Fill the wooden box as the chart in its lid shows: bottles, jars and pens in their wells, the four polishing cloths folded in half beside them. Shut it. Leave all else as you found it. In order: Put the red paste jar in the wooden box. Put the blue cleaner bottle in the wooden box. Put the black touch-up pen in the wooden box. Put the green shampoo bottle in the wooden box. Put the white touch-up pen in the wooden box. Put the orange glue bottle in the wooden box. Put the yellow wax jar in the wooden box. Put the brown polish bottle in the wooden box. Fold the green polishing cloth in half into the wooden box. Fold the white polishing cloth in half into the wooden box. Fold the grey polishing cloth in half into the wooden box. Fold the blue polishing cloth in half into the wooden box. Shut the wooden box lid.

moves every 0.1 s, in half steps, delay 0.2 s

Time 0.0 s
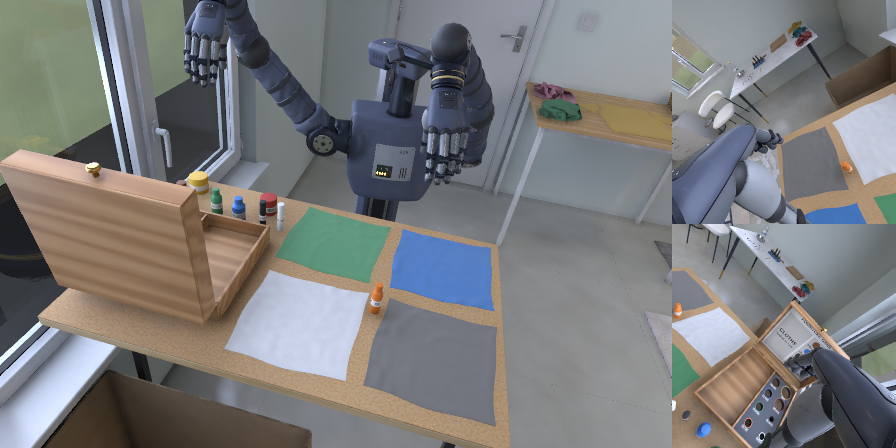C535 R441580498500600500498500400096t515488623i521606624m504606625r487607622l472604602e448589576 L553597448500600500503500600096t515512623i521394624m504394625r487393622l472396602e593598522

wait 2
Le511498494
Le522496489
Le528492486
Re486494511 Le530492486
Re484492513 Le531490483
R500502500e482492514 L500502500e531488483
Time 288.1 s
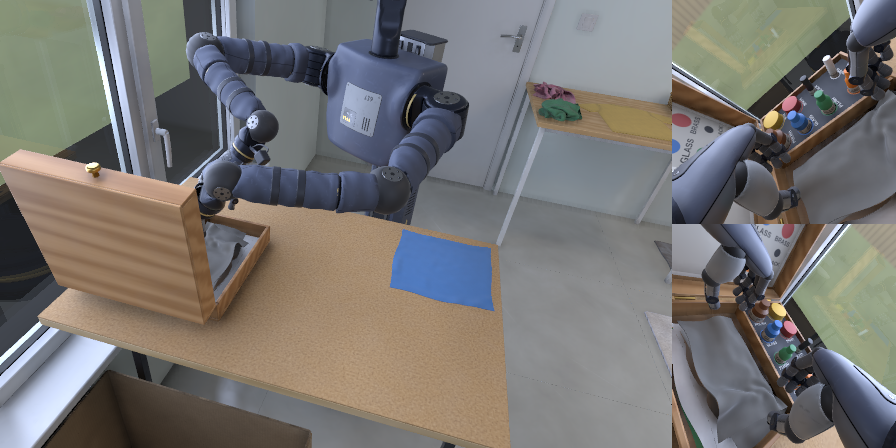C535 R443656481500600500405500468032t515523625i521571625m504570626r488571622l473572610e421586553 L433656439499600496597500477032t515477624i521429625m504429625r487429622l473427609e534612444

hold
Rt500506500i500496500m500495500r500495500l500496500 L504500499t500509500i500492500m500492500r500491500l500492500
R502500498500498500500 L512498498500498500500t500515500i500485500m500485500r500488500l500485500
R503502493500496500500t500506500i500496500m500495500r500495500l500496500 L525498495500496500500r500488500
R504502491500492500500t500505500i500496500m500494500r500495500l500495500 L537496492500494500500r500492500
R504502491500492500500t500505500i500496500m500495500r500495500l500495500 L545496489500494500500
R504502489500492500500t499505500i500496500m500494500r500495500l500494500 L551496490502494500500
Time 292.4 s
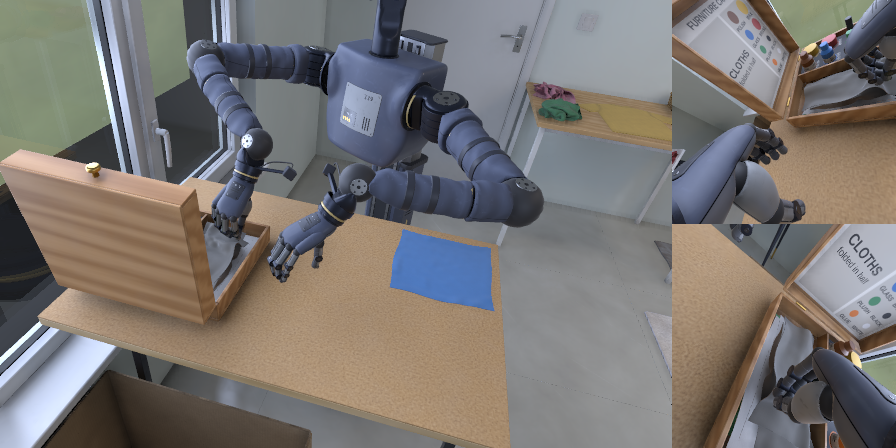C535 R455669475495599517459513410000t515543624i521554626m504551625r488551622l472553610e422590551 L493654430500600500593500537062t515492624i521415625m504414625r487414622l473412609e597609437

R507514515506496501500
R504522507
R501526504e501508496
R500526502
R500524502
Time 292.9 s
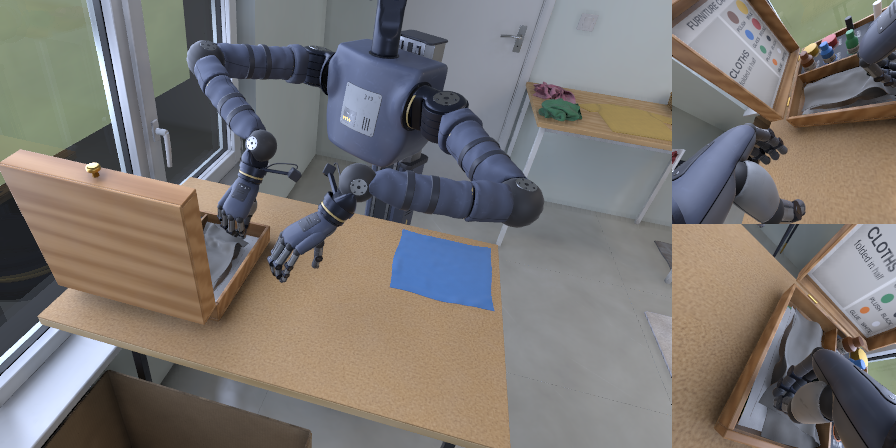C535 R456673479494598521462517409000t515543624i521554626m504551625r488551622l472553610e422591550 L493654429500600500593500537062t515492624i521415625m504414625r487414622l473412609e597609437

R502518500
R502510500
R500504500t501508497i499496498m500495499r500496500l500496500
Rt501510496i499495498
hold
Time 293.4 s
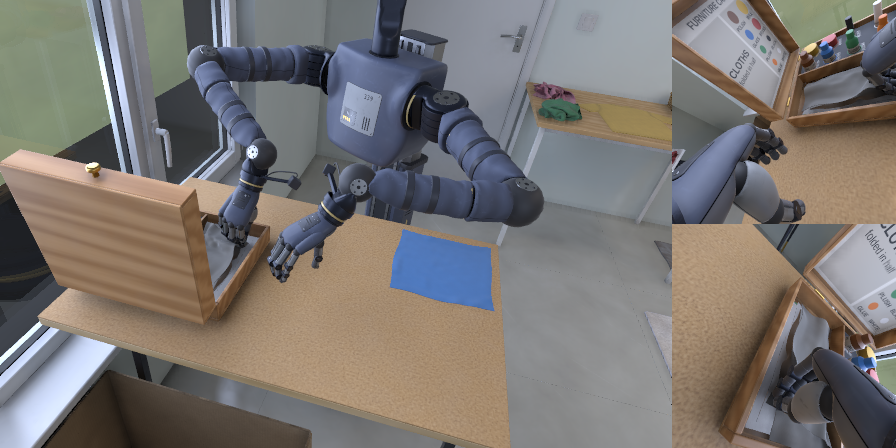C535 R456677479494598521462517409000t515544624i521553626m504550625r487550622l472552610e422593549 L493654429500600500593500537062t515492624i521415625m504414625r487414622l473412609e597609437

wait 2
Ri500494498
Rt501507498i500496499m500499499r500504500l500504500
Rt500503499i500498499m500500499
Rr500503500
Rt501504499i500497499m500497499r500497500l500498500
R500500502t501509497i499495498m501496499l500496500
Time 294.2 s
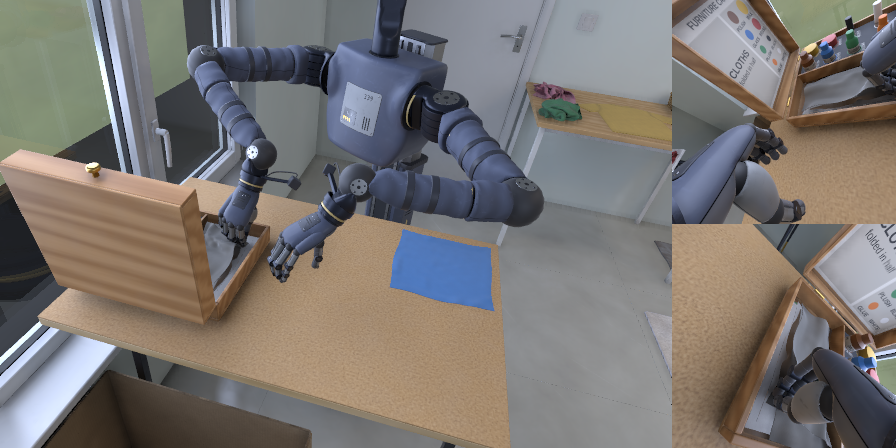C535 R456677479494598521462517409000t515544624i521554626m504550625r488551622l472552610e422593549 L493654430500600500593500537062t515492624i521415625m504414625r487414622l473412609e597609437

Rt501510497i499494498m501496499
R501500504
R501500506m500496498
R500500508t501506498i500496499m500499499r500504500l500503500
R500500508t501507497i500495498m500497498r500499500l500500499
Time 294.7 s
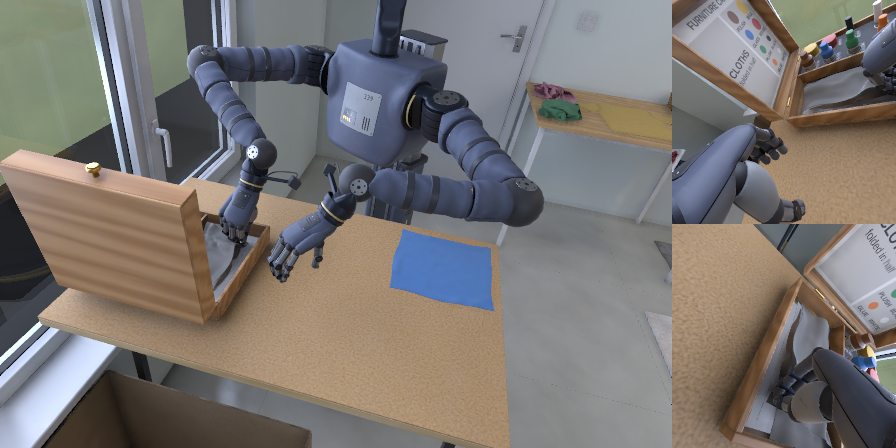C535 R456677479494598521462517409000t515545624i521554626m504549626r488547622l472549610e422593550 L493654429500600500593500537062t515492624i521415625m504414625r487414622l473412609e597609437

R500500508t501509496i500494497m500496498r500499500
R500500508l500499500
R501500506t501509497i499494498
R501500504
hold
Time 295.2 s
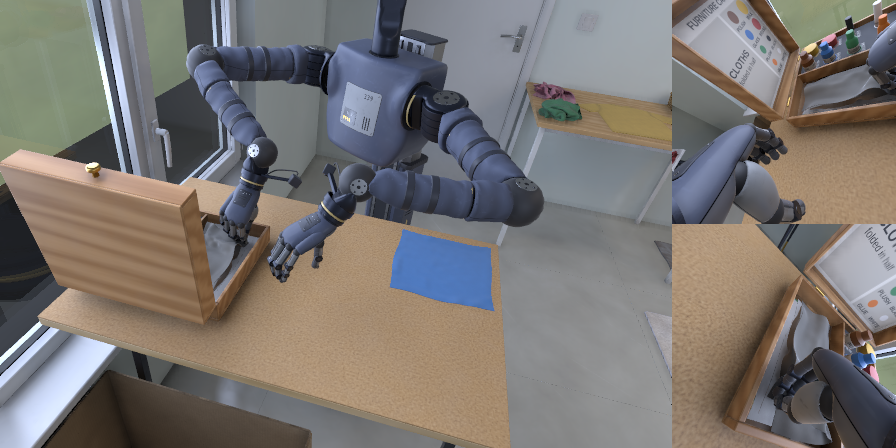C535 R456677481494598521462517409000t515545624i522554625m503548625r488547622l472549609e421593551 L493654430500600500593500537062t515492624i521415625m504414625r487414622l473412609e597609437

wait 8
R500500502
hold
hold
hold
hold
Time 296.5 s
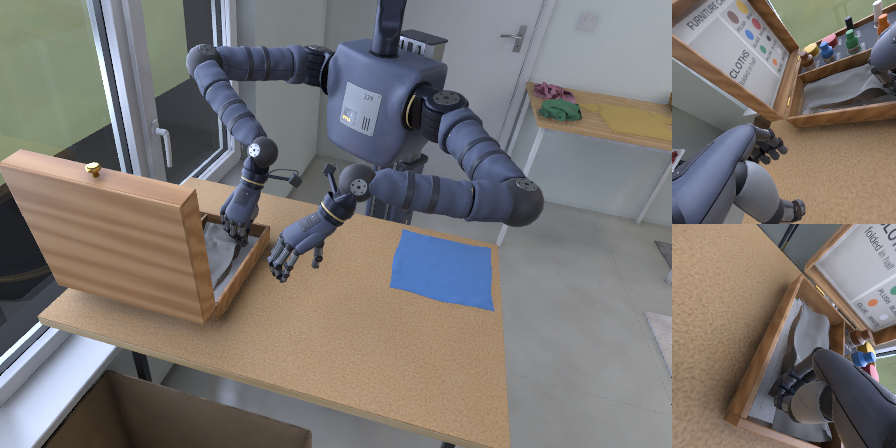C535 R457677482494598521462517409000t515545624i521554625m503548625r488547622l472549609e421593551 L493654430500600500593500537062t515492624i521415625m504414625r487414622l473412609e597609437

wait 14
R500498498
hold
R499498496
R499496494
R498496492
R498496492
R500498492
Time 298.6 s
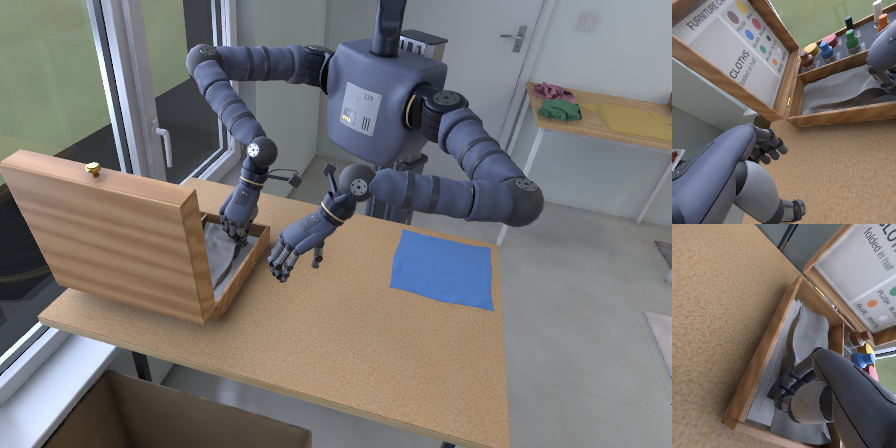C535 R456677480494598521462517409000t515545624i521554625m503548625r488547622l472549609e421593551 L493654430500600500593500537062t515492624i521415625m504414625r487414622l473412609e597609437

R500502492
R498504492t500504499i500497499m501501499r500504500l500504500
R499504494t500502499i500498499
R500506498t500503499i500497499m500498500r500501500l500502500
R500508502t501507497i499495498m500496499r500497500l500497500
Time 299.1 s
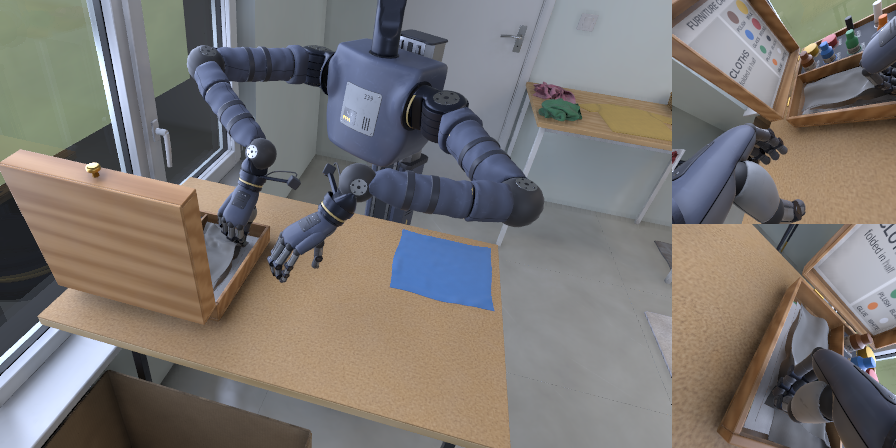C535 R456677478494598521462517409000t515544624i521554626m504550625r488550621l472552609e422594550 L493654429500600500593500537062t515492624i521415625m504414625r487414622l473412609e597609437

R501506504t501510497i499494498m500495499
R500502508
R500500510t501509497
R500500510
R500500508
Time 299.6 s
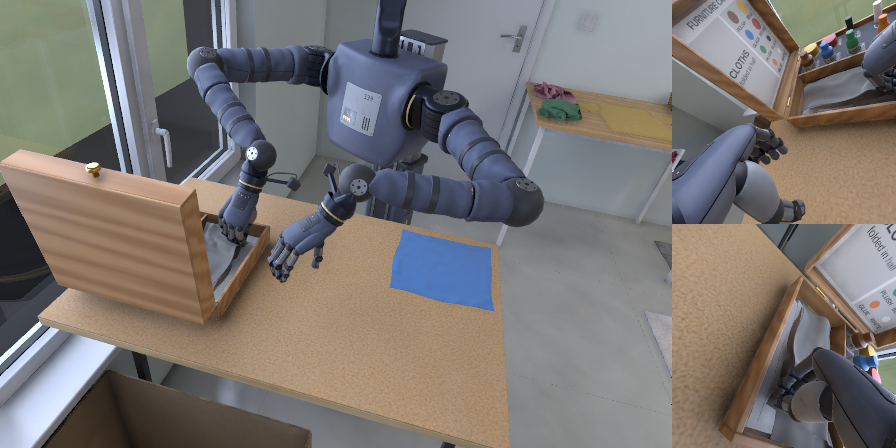C535 R456678480494598521462517409000t515545624i521554626m504548626r488547621l472549609e421594550 L493654429500600500593500537062t515492624i521415625m504414625r487414622l473412609e597609437

R499500506
R501500506
hold
hold
hold
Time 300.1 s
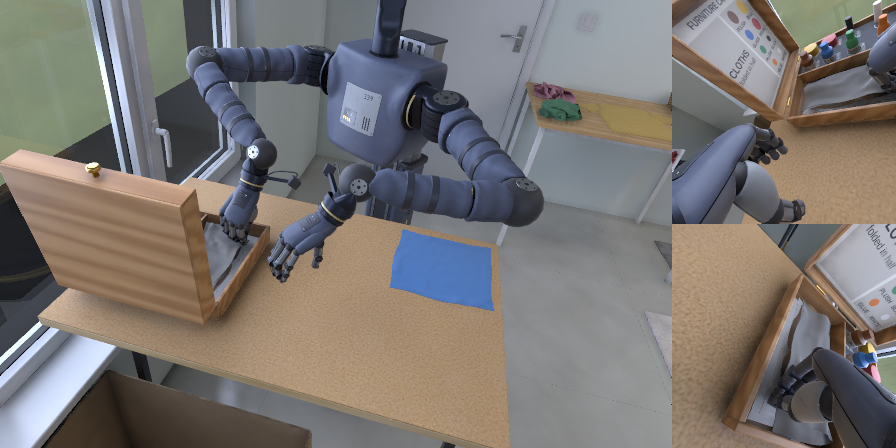C535 R456678481494598521462517409000t515545624i521554626m504548626r488547621l472549609e421594551 L493654430500600500593500537062t515492624i521415625m504414625r487414622l473412609e597609437

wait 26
R500500502
R499500504
R500500508
R500500508
R500500508
R500500510e500490502
R500500510e500492502
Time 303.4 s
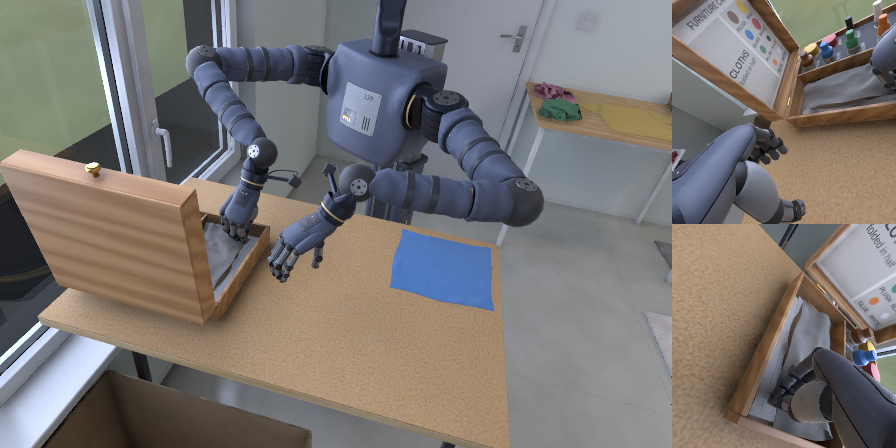C535 R456678483494598521462517409000t515545624i521554626m504548626r488547621l472549609e420594552 L493654430500600500593500537062t515492624i521415625m504414625r487414622l473412609e597609437

R500498508
R499500506
R499500504
hold
hold
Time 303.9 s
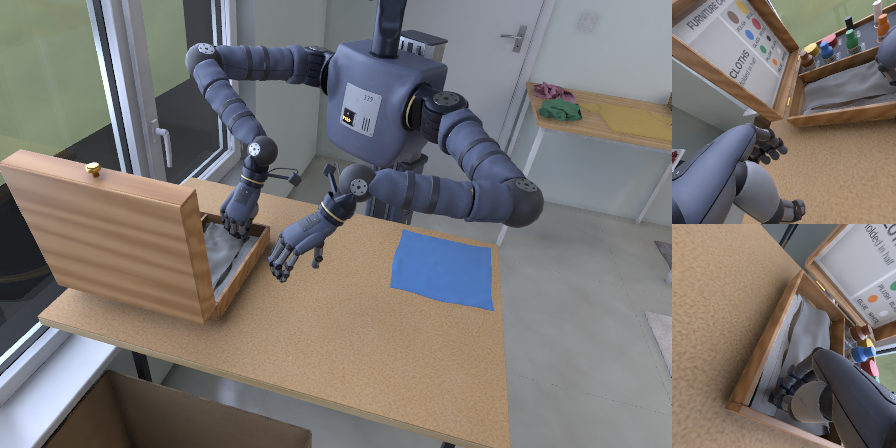C535 R456678485494598521462517409000t515545624i521554626m504548626r488547621l472549609e420593553 L493654430500600500593500537062t515492624i521415625m504414625r487414622l473412609e597609437

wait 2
R500494500
R500486498
R501478496
R501472494498502498500
R500466492493502497500
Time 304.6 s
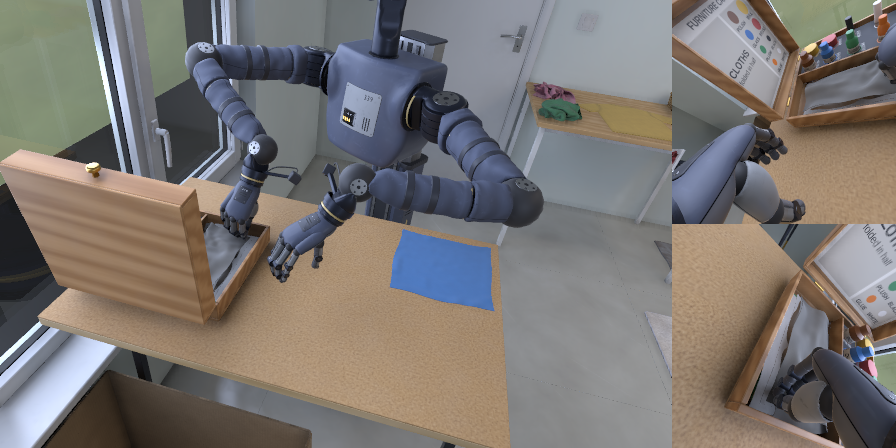C535 R456676484494598521462517409000t515545624i521554626m504548626r488547621l472549609e420592554 L493654430500600500593500537062t515492624i521415625m504414625r487414622l473412609e597609437

R500464488489504496500
R501464485487504497500t500501499i500498499m500501499r500504500l500504500
R501464485487504497500
R502468487489504496500i500497499e498484509
R500474490491504498500t501504499
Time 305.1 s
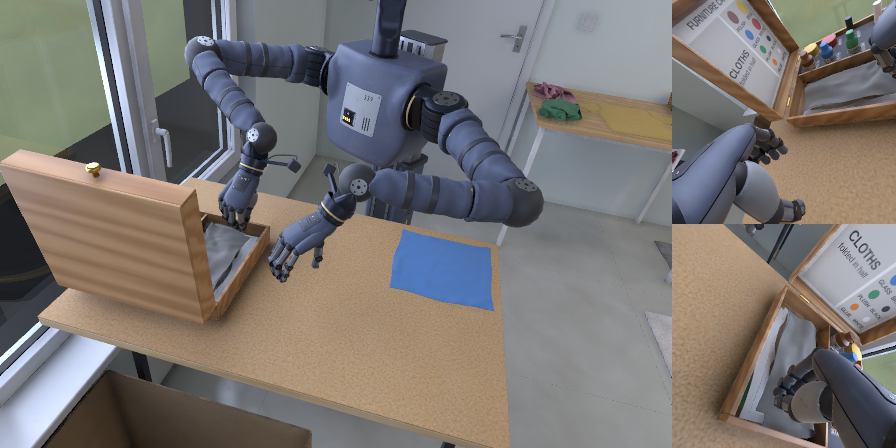C535 R456667481497599513459510409000t515544624i521554625m503549625r488549621l472551609e419589557 L493654430500600500593500537062t515492624i521415625m504414625r487414622l473412609e597609437

R501480494494504499500
R501488496496502499500
R500494498
hold
hold
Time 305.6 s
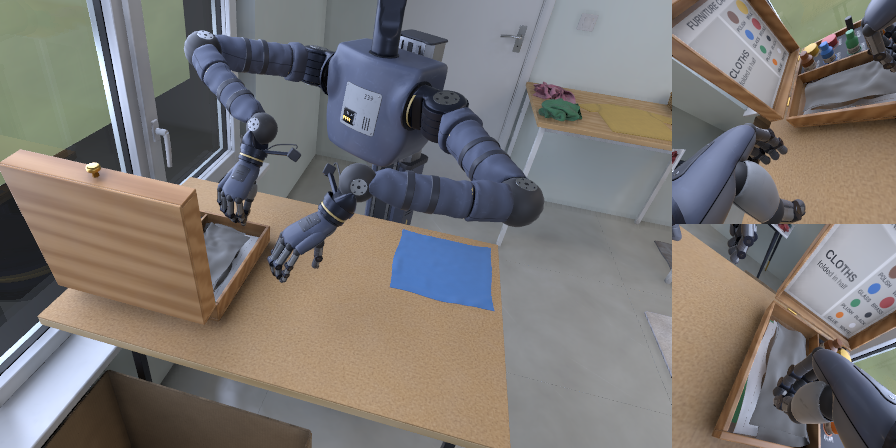C535 R457662479499600506457505410000t515544624i521554626m503550625r488551621l472553609e418587558 L493654430500600500593500537062t515492624i521415625m504414625r487414622l473412609e597609437

R503500495500504500500t500502499i500498500l500501500 L504502501502498500500
R508500490498508498500t500493501i500506501m500508501r499509502l499508502 L506506501502494500500
R517500482495510497500t500477502i501520501m500520502r499522502l498522502 L508510500502490502500
R522502477495514497500t500466501i499529500m499530502r500531500l501525501 L510514500502486502500
R525502474493518497500t500473499i499522499m501526499r501522499l501522499 L515516501503484504500
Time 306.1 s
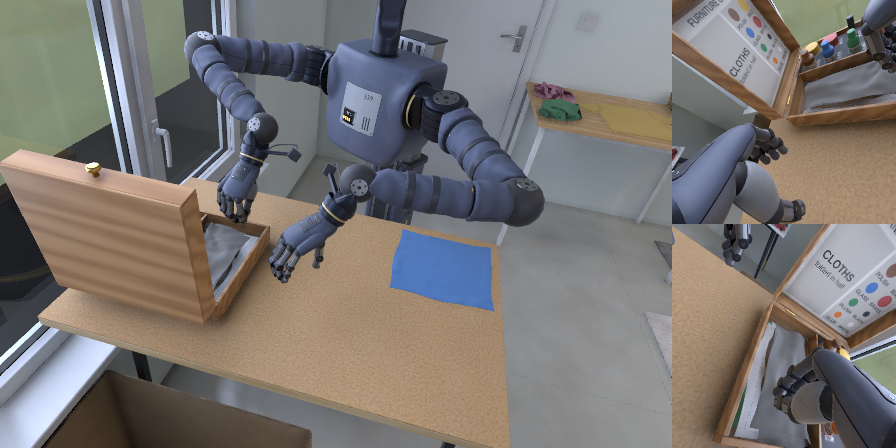C535 R458661477500600505453504412000t515541624i522557626m503554626r487556623l471558611e419588555 L494655430500600501592500540062t515492624i521415625m504414625r487414622l473412609e598609437

R527500472493520497500t500484498i499513498l501513498 L516516501503484504500
R527500470493522497500m501507498r500506499l501509498 L516518501503482504500
R527502470493522497500r500504499e527506460 L515518501504482501500
R523502475493518497500t500499500m500501500 L513516502504484501500
R520500480494514499500 L511512502502488502500
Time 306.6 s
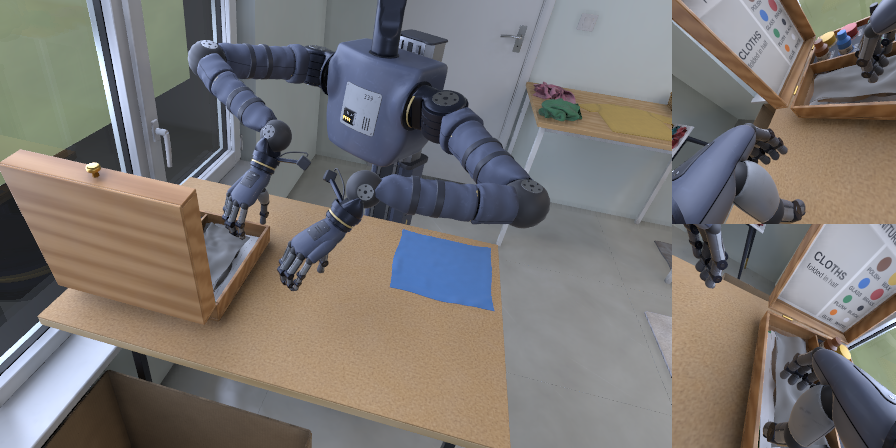C535 R465662468504600498437501423061t515509624i521585625m504585625r487585622l472587609e425590545 L498660430497600504584501555062t515492624i521415625m504414625r487414622l473412609e602611439

R515500485496512499500 L508508500500492502500
R510500490498508498500 L506506501500494502500
L502504502
hold
hold
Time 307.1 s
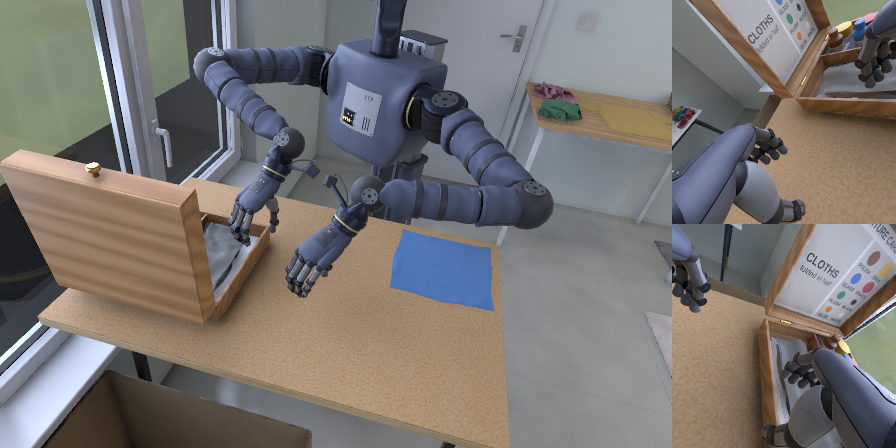C535 R469662464504600494430499429062t515508624i521586625m504585625r487586621l473588609e429592540 L500662430495600505579501561062t515492624i521415625m504414625r487414622l473412609e604611439

hold
hold
B496500507
B490500519
R504498501 L504498501 B483499533
B476499545
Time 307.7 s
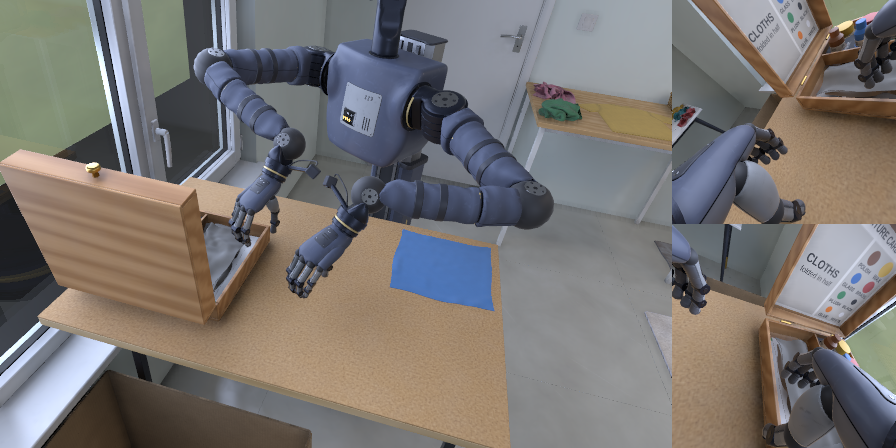C535 R472663464505600495432499427062t515508624i521586625m504585625r487586621l473588609e431592539 L504662430495600505578501563062t515492624i521415625m504414625r487414622l473412609e608611442

R508498500 L508498500500498500500 B470499555
B466498564
B462498572
B460497574
B460497574
